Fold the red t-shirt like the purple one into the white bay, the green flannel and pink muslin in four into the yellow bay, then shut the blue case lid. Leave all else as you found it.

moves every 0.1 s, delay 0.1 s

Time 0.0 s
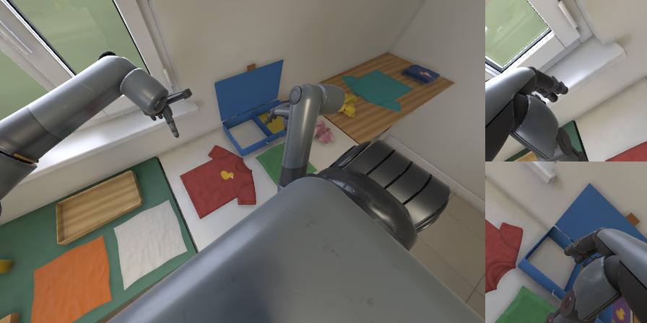C559 R536616360500600500442500581096t517487622i529606624m506607625r482607621e534620274 L435606358500600501559500419096t517513622i529394623m506393625r482393621e399553262 E464559

hold
E491497
E467489
E433479
E401469
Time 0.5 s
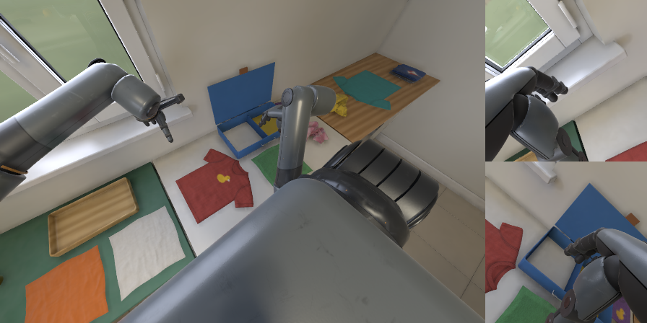C557 R526616362500600500436500577096t517487622i529606624m506607625r482607621e531620276 L426606352500600501565500424096t517513622i529394623m506393625r482393621e397553254 E460557

E379462
E371460
E379462
E403469
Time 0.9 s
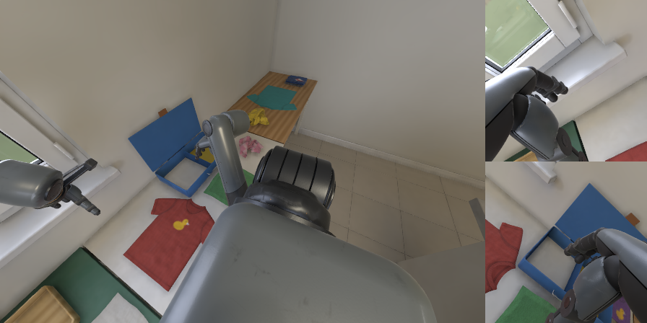C548 R461619355500600500406500535096t517487622i529606624m506607625r482607621e507623283 L378609298500600501594500465096t517513622i529394623m506393625r482393621e402556198 E430548

E438480
hold
hold
hold
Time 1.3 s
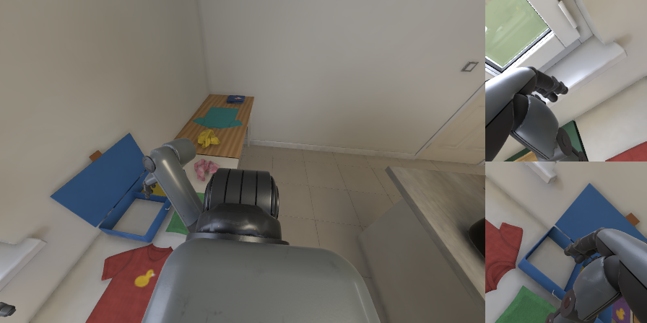C543 R429620339500600500400500508096t517487622i529606624m506607625r482607621e492625282 L365610261500600501600500492096t517513622i529394623m506393625r482393621e415557172 E414543

hold
hold
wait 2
B495500500
B484500500
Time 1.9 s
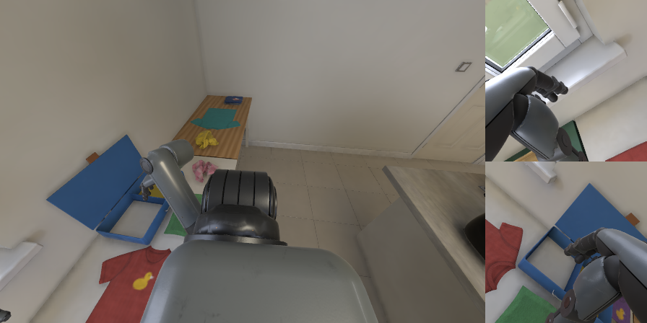C543 R428621338500600500400500508096t517487622i529606624m506607625r482607621e492625282 L365610260500600501600500493096t517513622i529394623m506393625r482393621e415557171 E414543

B471500500
B460500500
B450500500
B443500501
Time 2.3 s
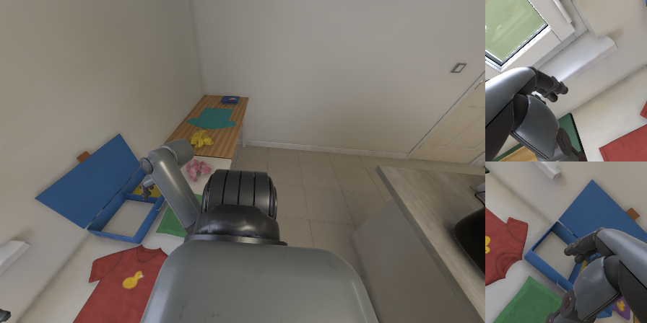C543 R429621338500600500400500508096t517487622i529606623m506607625r482607621e490625282 L365611260500600501600500493096t517513622i529394623m506393625r482393621e413557171 E414543

B439500501
B439500501
B441500501
B445500500
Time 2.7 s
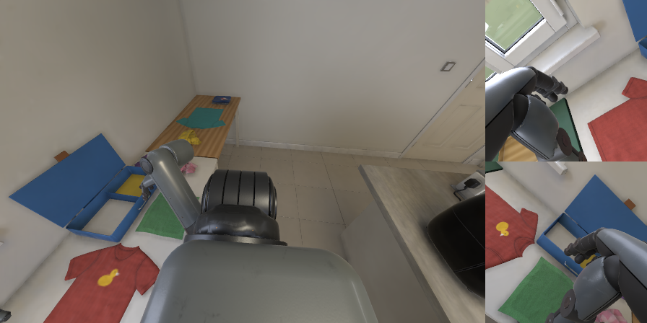C543 R428620338500600500400500508096t517487622i529606623m506607625r482607621e489625282 L364610260500600501600501493096t517513622i529394623m506393625r482393621e411557171 E414543

B453500500
B463500500
B475500500
B488500500
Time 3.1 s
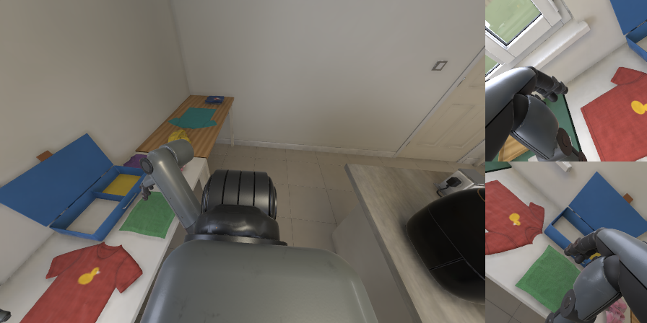C543 R428620338499600500400499508096t517487622i529606623m506607625r482607621e489625282 L364610260499600501600501493096t517513622i529394623m506393625r482393621e412557171 E414543

hold
hold
hold
hold
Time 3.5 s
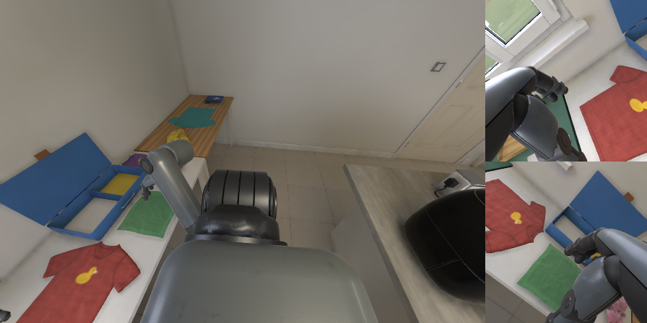C543 R428621338500600500400500508096t517487622i529606623m506607625r482607621e493625282 L365611260500600501600500493096t517513622i529394623m506393625r482393621e416557171 E414543

hold
E503501
E518504
E544510
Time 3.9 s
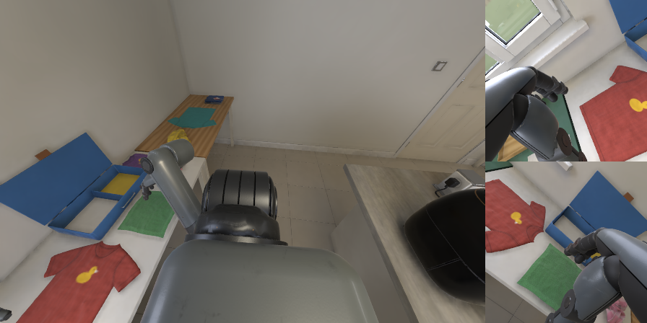C543 R429620339500600500400500508096t517487622i529606623m506607625r482607621e492625282 L365610261499600501600501492096t517513622i529394623m506393625r482393621e414557172 E415543

E575517
E604525
E629530
E647534
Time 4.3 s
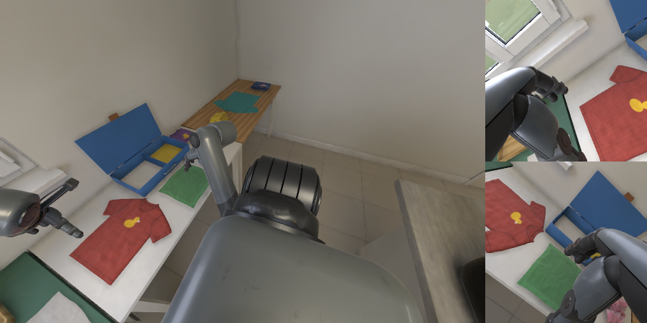C547 R468619358500600500409500541096t517487622i529606623m506607625r482607621e510623283 L382609305500600501592500460096t517513622i529394623m506393625r482393621e400556204 E434548

E656536
E656537
E647535
E630530
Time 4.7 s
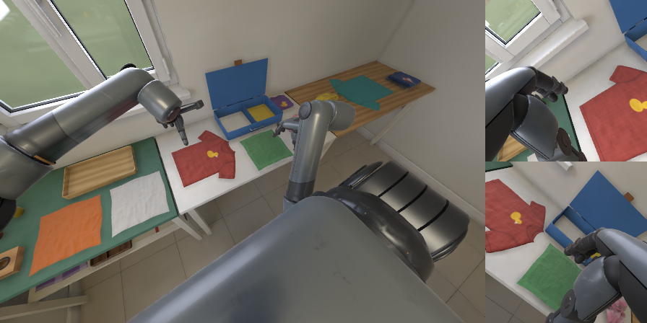C556 R553616353500600500454500589096t517487622i529606623m506607625r482607621e539621268 L453606366500600501546500411096t517513622i529394623m506393625r482393621e404553276 E472557

E605524
E574517
hold
hold
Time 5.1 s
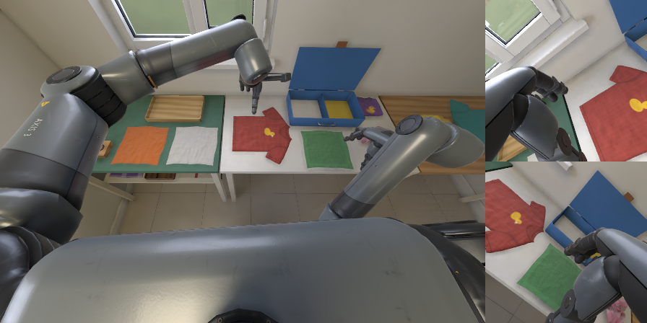C562 R599615320500600500497500600096t517487622i529606623m506607625r482607621e550619251 L514605375501600501504500400096t517513622i529394623m506393625r482393621e431552315 E498562

hold
hold
hold
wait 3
B500500496
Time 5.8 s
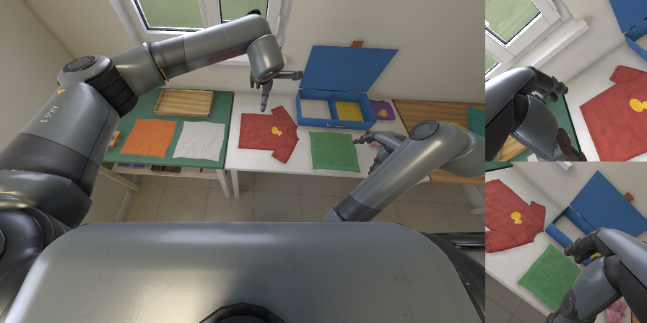C563 R602615317500600500500500600096t517487622i529606623m506607625r482607621e550619249 L519605375501600500500500400096t517513622i529394623m506393625r482393621e434552318 E500563

B500500489
B500500481
B500500474
B500500468
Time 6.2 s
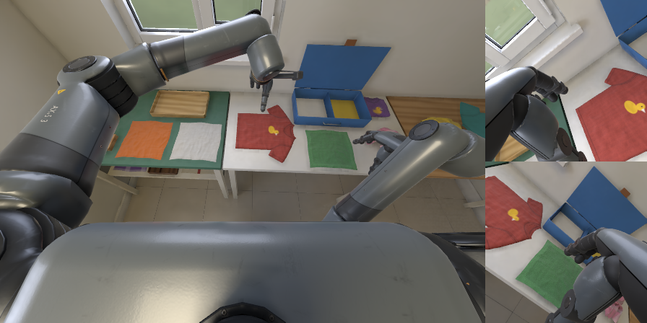C563 R602615317500600500500500600096t517487622i529606623m506607625r482607621e550619249 L519605375501600500500500400096t517513622i529394623m506393625r482393621e434552317 E500563

R501500499 B500500461
R501500499 L501500500 B500500456
B500500451
B500500446
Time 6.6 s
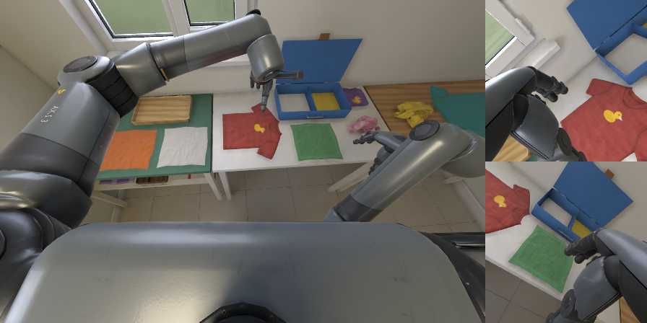C563 R602615316500600500500500600096t517487622i529606623m506607625r482607621e550619250 L519605375501600500500500400096t517513622i529394623m506393625r482393621e433552317 E500563

L501500499 B500500441
B500500436
R501500499 B500500431
L501499500 B500500427
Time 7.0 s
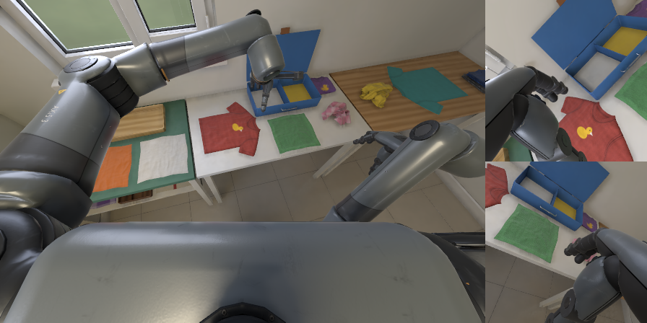C563 R602615316500600500500500600096t517487622i529606623m506607625r482607621e550619250 L519605374501600500500500400096t517513622i529394623m506393625r482393621e432552316 E500563

B500500425
B500500422
L500500499 B500500419
B500500417
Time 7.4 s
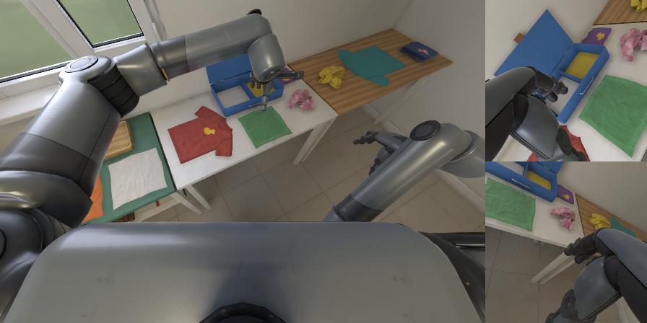C563 R602615316500600500500500600096t517487622i529606623m506607625r482607621e550619250 L520605375501600500500500400096t517513622i529394623m506393625r482393621e432552316 E500563

B500500416
B500500416
B500500416
B500500416
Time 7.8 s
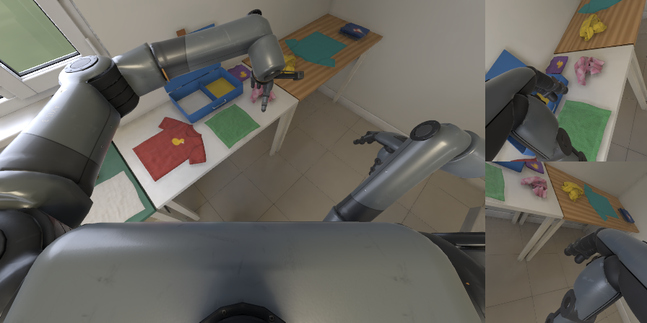C563 R602615316500600500500500600096t517487622i529606623m506607625r482607621e549619250 L520605374501600500500500400096t517513622i529394623m506393625r482393621e432552316 E500563

B500500417
B500500419
B500500421
B500500423
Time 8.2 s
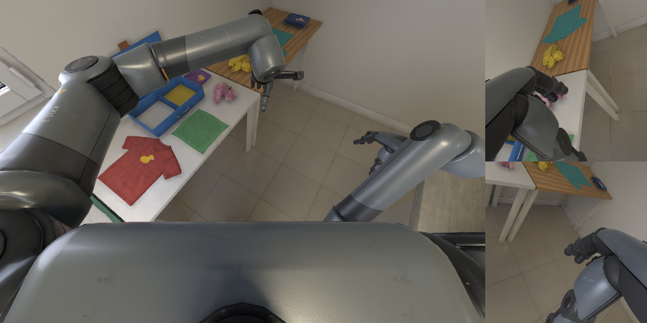C563 R602615316500600500500500600096t517487622i529606623m506607625r482607621e550619250 L520605374501600500500500400096t517513622i529394623m506393625r482393621e432552316 E500563

B500500427
B500500431
B500500436
B500500441
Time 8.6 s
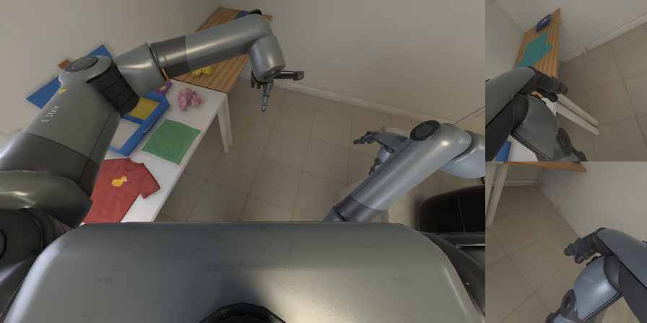C563 R602615316500600500500500600096t517487622i529606623m506607625r482607621e550619250 L520605374500600500500500400096t517513622i529394623m506393625r482393621e432552316 E500563

B500500445
B500500451
R499500500 L499500500 B500500457
L498500500 B500500463
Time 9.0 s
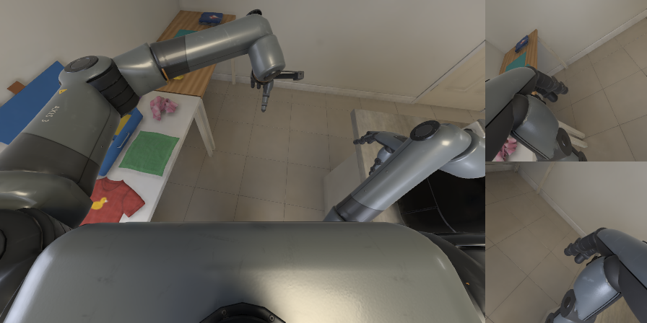C563 R602615316500600500500500600096t517487622i529606623m506607625r482607621e550619250 L520605375500600500500500400096t517513622i529394623m506393625r482393621e433552317 E500563

B500500469
R499499500 B500500475
B500500482
R499499501 L498499500 B500500489
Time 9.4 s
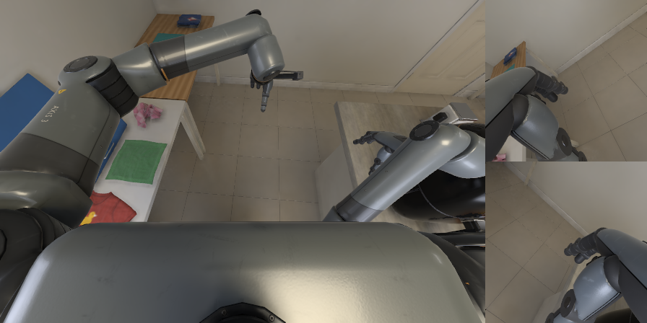C563 R602615316500600500500500600096t517487622i529606623m506607625r482607621e550619249 L519605375501600500500500400096t517513622i529394623m506393625r482393621e434552317 E500563

R499500501 B501500495
L499500500 B507500499
B519500501
B533500501
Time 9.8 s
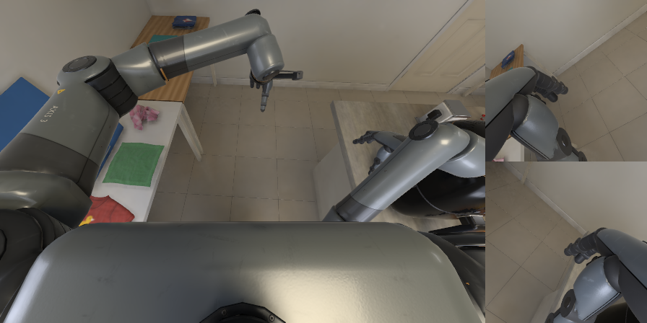C563 R602615317500600501500499600096t517487622i529606623m506607625r482607621e550619249 L519604375501600501500501400096t517513622i529394623m506393625r482393621e434552318 E500563

R500502506 B545500500
B553500500
B555500500
B552500500
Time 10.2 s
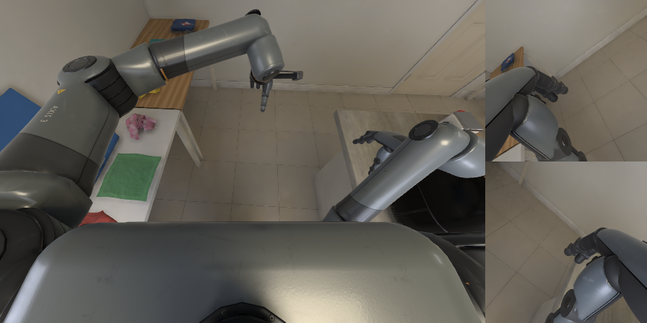C563 R602615317500600500500500600096t517487622i529606623m506607625r482607621e550619245 L519605375501600500500500400096t517513622i529394623m506393625r482393621e434551314 E500563

B545500500
B535500500
B521500500
B508500501
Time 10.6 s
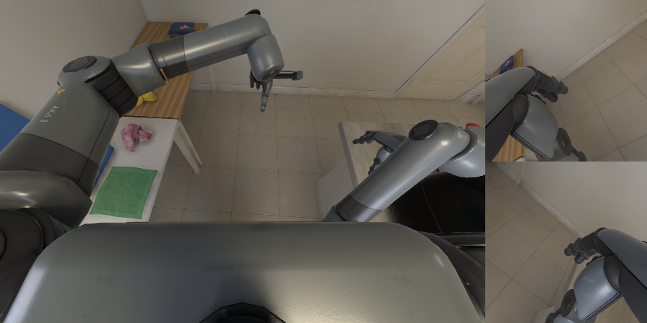C563 R602615316500600500500500600096t517487622i529606623m506607625r482607621e550619246 L519605374501600500500500400096t517513622i529394623m506393625r482393621e434551315 E500563

B502500504
B504500511
B508500520
B511501527
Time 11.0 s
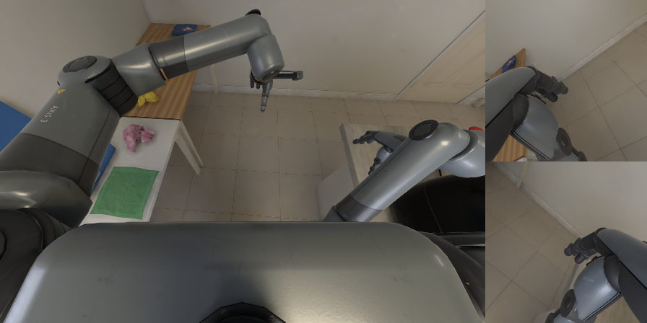C562 R602615317500600501501499600096t517487622i529606623m506607625r482607621e550619250 L519604375500600501500501400096t517513622i529394623m506393625r482393621e434552320 E500563

R498502506 L498503506 B514501534
B517501539
R499499500 B519501544
L498499498 B521501550
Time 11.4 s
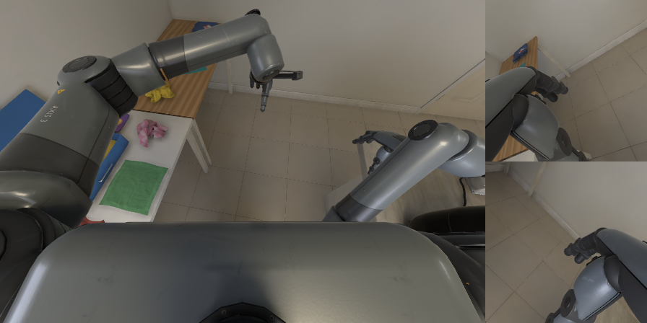C563 R602615317500600500500500600096t517487622i529606623m506607625r482607621e550619246 L519605374500600500500500400096t517513622i529394623m506393625r482393621e435551317 E500563

B523502555
R499500501 B526502560
B528502564
B530502568
